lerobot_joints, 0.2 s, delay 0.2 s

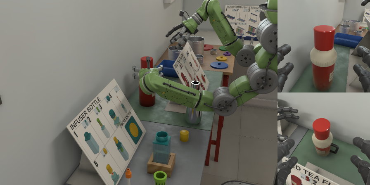R joints 4 -24 78 91 67 -123 114, 548 -132 354, 68 36 -64, 47 -88 0, 99, tips 18 -58 147, 18 58 147, -18 58 147, -18 -58 147. L joints 11 7 31 71 108 -100 51, 620 53 249, 37 -91 -18, -93 -38 0, 113, tips 18 64 147, 18 -65 147, -18 -65 147, -18 64 147. Torso joints 723. Base. Camera 157 1352 815, 33 -83 -45, -93 -36 -2
{"right_j1.pos": 4.0, "right_j2.pos": -23.8, "right_j3.pos": 78.4, "right_j4.pos": 90.7, "right_j5.pos": 66.7, "right_j6.pos": -122.7, "right_j7.pos": 114.5, "right_grip.pos": 79, "right_thumb_x.pos": 18.4, "right_thumb_y.pos": -57.5, "right_thumb_z.pos": 146.9, "right_index_x.pos": 18.4, "right_index_y.pos": 57.9, "right_index_z.pos": 146.7, "right_middle_x.pos": -18.4, "right_middle_y.pos": 57.9, "right_middle_z.pos": 146.7, "right_ring_x.pos": -18.4, "right_ring_y.pos": -57.9, "right_ring_z.pos": 146.7, "left_j1.pos": 11.3, "left_j2.pos": 6.6, "left_j3.pos": 30.8, "left_j4.pos": 71.5, "left_j5.pos": 107.7, "left_j6.pos": -99.7, "left_j7.pos": 51.2, "left_grip.pos": 90, "left_thumb_x.pos": 18.4, "left_thumb_y.pos": 64.4, "left_thumb_z.pos": 146.7, "left_index_x.pos": 18.4, "left_index_y.pos": -64.5, "left_index_z.pos": 146.6, "left_middle_x.pos": -18.4, "left_middle_y.pos": -64.5, "left_middle_z.pos": 146.6, "left_ring_x.pos": -18.4, "left_ring_y.pos": 64.5, "left_ring_z.pos": 146.6, "t1.pos": 723.0, "forward.pos": 0.0, "left.pos": 0.0, "turn_left.pos": 0.0}

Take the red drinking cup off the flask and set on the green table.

{"right_j1.pos": 4.5, "right_j2.pos": -23.4, "right_j3.pos": 78.2, "right_j4.pos": 90.3, "right_j5.pos": 66.9, "right_j6.pos": -122.5, "right_j7.pos": 114.1, "right_grip.pos": 79, "right_thumb_x.pos": 18.4, "right_thumb_y.pos": -57.6, "right_thumb_z.pos": 146.9, "right_index_x.pos": 18.4, "right_index_y.pos": 58.3, "right_index_z.pos": 146.6, "right_middle_x.pos": -18.4, "right_middle_y.pos": 58.3, "right_middle_z.pos": 146.6, "right_ring_x.pos": -18.4, "right_ring_y.pos": -58.2, "right_ring_z.pos": 146.6, "left_j1.pos": 11.0, "left_j2.pos": 6.9, "left_j3.pos": 30.7, "left_j4.pos": 71.2, "left_j5.pos": 107.3, "left_j6.pos": -99.4, "left_j7.pos": 51.0, "left_grip.pos": 90, "left_thumb_x.pos": 18.4, "left_thumb_y.pos": 64.9, "left_thumb_z.pos": 146.9, "left_index_x.pos": 18.4, "left_index_y.pos": -64.4, "left_index_z.pos": 147.1, "left_middle_x.pos": -18.4, "left_middle_y.pos": -64.4, "left_middle_z.pos": 147.1, "left_ring_x.pos": -18.4, "left_ring_y.pos": 64.3, "left_ring_z.pos": 147.1, "t1.pos": 723.0, "forward.pos": -0.2, "left.pos": 0.8, "turn_left.pos": 0.0}
